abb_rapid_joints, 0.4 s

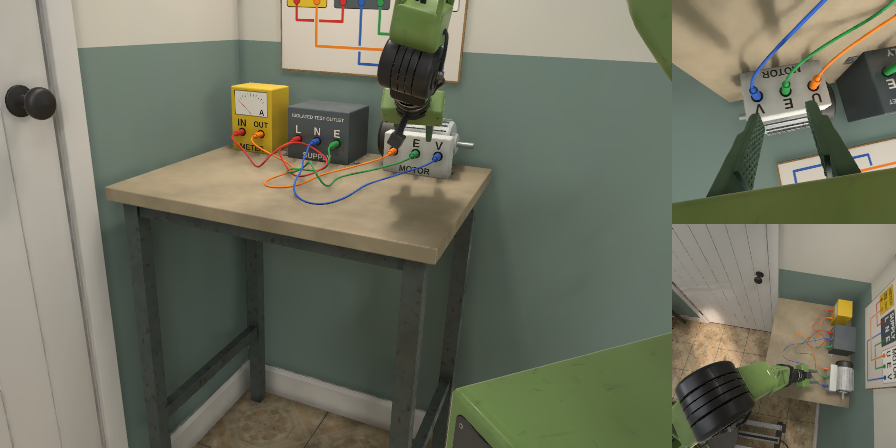R joints 4 41 121 43 -37 -15, 885 -154 106, 64 -46 -62, 58 81 0, 47. Torso joints 653. Base. Camera -90 436 336, 86 -37 -35, -39 -92 3
MoveAbsJ [3.7,41.3,121.1,42.9,-37.5,-15.1], vmax, fine, tool0;
g_MoveTo 47.0;
Set_torso [653.0];
Set_base [0.0,0.0,0.0];

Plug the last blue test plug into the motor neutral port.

MoveAbsJ [0.5,38.9,125.9,32.9,-41.5,-10.0], vmax, fine, tool0;
g_MoveTo 103.6;
